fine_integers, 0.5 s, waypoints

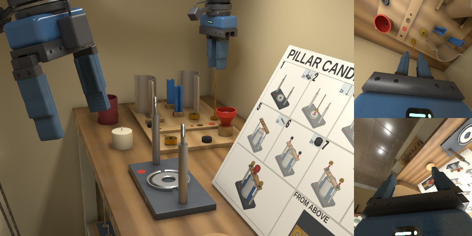R 343 -325 1082, 23 -10 -97, 49 87 3, 94. L 654 265 1015, 0 0 -100, -44 90 0, 24. Base. Camera 395 -862 1254, 13 94 -32, 99 -14 0
34326,-32544,108218,7397,27986,-519,9400,65417,26513,101493,7063,-30587,43,2353,0,0,0

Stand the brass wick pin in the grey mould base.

34176,-32726,108240,7397,27980,-501,9400,65246,26738,96293,7070,-30608,34,2353,-60,-45,-3
